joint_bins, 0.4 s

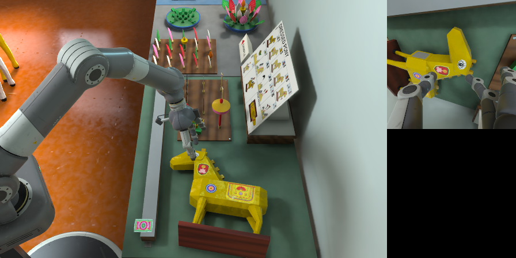R joints -11 53 6 86 -57 58 -28, 687 40 129, 9 -42 -90, 57 76 -30, 69, tips 0 -48 184, 30 112 167, 0 45 185, -30 112 167. Torso joints 792. Base. Camera 279 -698 1266, 31 55 -78, 87 -50 -1

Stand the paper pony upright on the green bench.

128 128 128 128 128 128 128 255 128 115 123 128 122 130 128 146 123 128 122 131 128 128 128 128
